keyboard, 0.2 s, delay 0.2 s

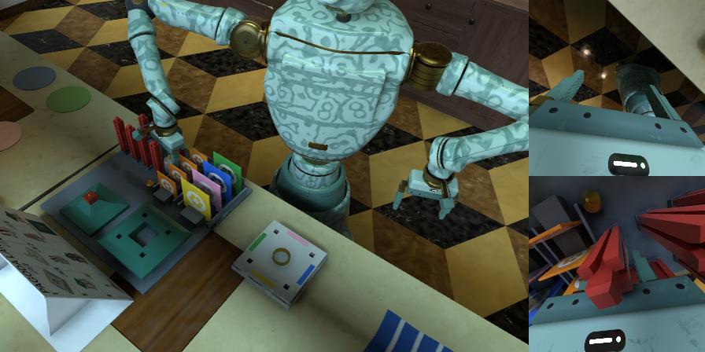R -255 951 914, -3 100 -3, -69 0 73, 52. L 450 861 675, -1 100 1, -97 -1 23, 110. Base. Camera 1009, 3 74 67, 100 -5 0

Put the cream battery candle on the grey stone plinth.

R> d1 x40
